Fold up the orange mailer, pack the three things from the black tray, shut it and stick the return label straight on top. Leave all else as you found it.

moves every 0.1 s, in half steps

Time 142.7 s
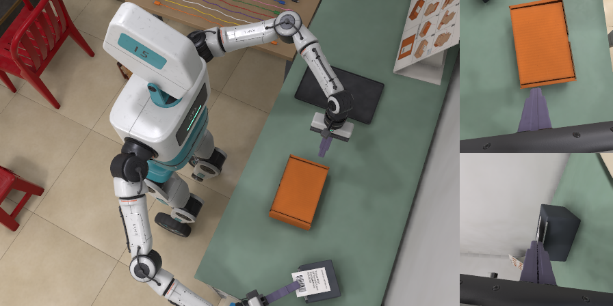C568 R536866283590510543490599498000e416843296 L562858393491597476407501536000e532785475

R475416505500502500500e448492492
R484436537500508500500e435506500
R494468573500514500500e429522513
R500488594501516498500
R503496597501518498500
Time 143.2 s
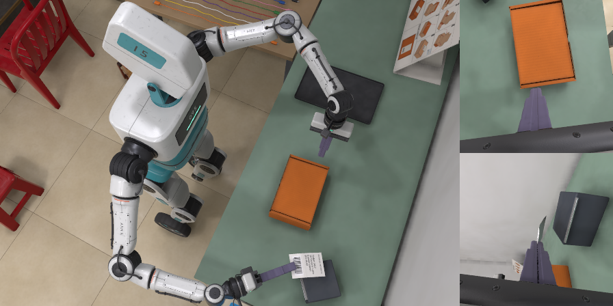C568 R533855299594511533489599499000e399845296 L562857393491597476407501536000e532785475

R504504600500518500500
R504502602501516498500
R503500597501516498500
R502500593501516498500e522448469
R501502590501518498500e538466478
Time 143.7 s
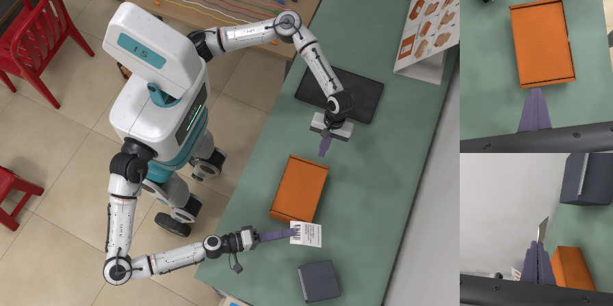C568 R534855326598509517491600501000e396837293 L562858393491597476407501536000e532785475

R502508593499518502500e550500495
R501508597499518502500
R500508599499518502500
R501504597500518500500
R503504597500518500500
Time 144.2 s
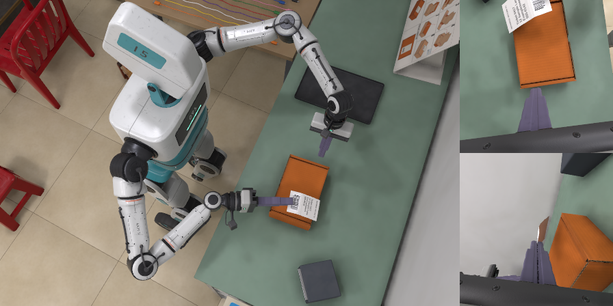C568 R534857352600510500490600502000e412846297 L562857393491597476407501536000e532785475

R503506597500518500500
R502504595500518500500
R499502563500512500500
R499500525
hold
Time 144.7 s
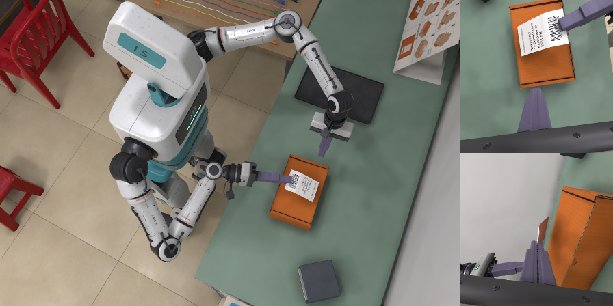C568 R534857369599510490491600503000e427862314 L562857393491597476407501536000e532785475

hold
R501516498 L487506460504500499500
R500530500 L473512420507500498500
R499536497 L466516401507500498500e491502401
R498534499 L470514402508500496500e482504398
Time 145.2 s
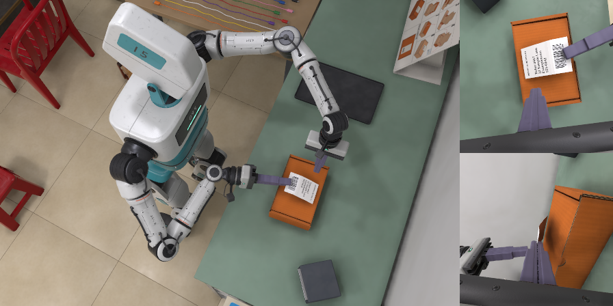C568 R534863369599510490491600503000e425863314 L558860379492598480407500537000e531785460

R497532501 L471514405508500496500e474510397
R496530501 L471516411505500497500e472516403
R497520501 L482522444
L495530482
R499500502499500502500 L502532501
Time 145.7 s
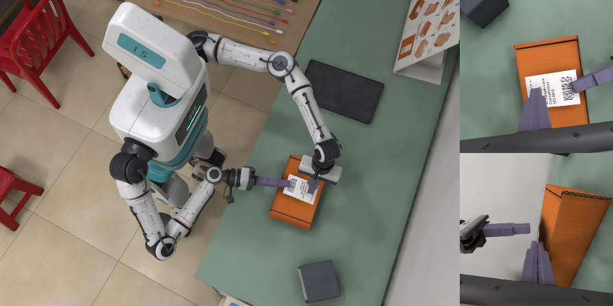C568 R534869369599510490491600503000e423865315 L552866362494599484407500536000e526790440

L501534503
L500534500
L500532500
L500520500
hold
